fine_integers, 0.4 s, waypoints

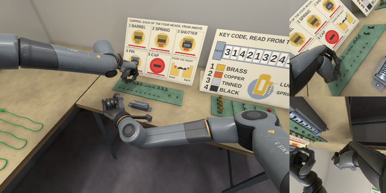R 529 191 918, 81 37 46, 16 61 -78, 0, tips 38 63 102, 25 42 64, 6 40 65, -13 37 59. L 655 132 881, 0 0 -100, -84 54 0, 0, tips 17 -38 107, 24 -50 109, 6 -45 66, -13 -42 59. Base. Head 6 46. Camera 130 8 1323, 69 7 -72, 10 -99 0
52874,19086,91781,-7565,8187,-5654,0,3772,6319,10228,2476,4238,6442,560,4029,6452,-1300,3734,5934,65478,13223,88097,-14995,27570,43,0,1684,-3816,10727,2417,-4983,10885,560,-4457,6623,-1340,-4165,5904,0,0,0,1001,8035

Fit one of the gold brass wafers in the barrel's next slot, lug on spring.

52897,19071,91774,-7563,8193,-5658,0,3704,6435,10170,2480,4199,6380,560,4041,6494,-1275,3716,5978,59980,10851,88057,-7292,30580,-1,0,1782,-4085,10611,2426,-4685,10655,560,-4474,6625,-1324,-4152,5937,-26,0,1,1003,8037
